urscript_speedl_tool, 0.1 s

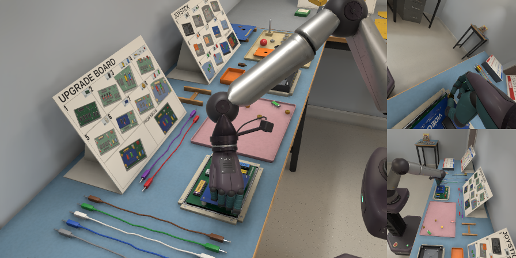R 75 662 621, 0 100 0, 4 0 -100, 3, tips 17 34 106, 18 59 108, 6 43 66, -10 40 59, -21 40 54. Base. Camera 693, -2 57 82, 100 3 0

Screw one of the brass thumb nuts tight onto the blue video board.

speedl(in_tool([0.003, -0.008, -0.001, 0.00, 0.00, 2.06]), a=5)
rq_move(255)
set_thumb([0.000, 0.000, 0.000])
set_index([0.000, 0.000, 0.000])
set_middle([0.000, 0.000, 0.000])
set_ring([0.001, 0.006, -0.010])
set_little([0.000, 0.000, 0.000])
set_base([0.000, 0.000, 0.00])
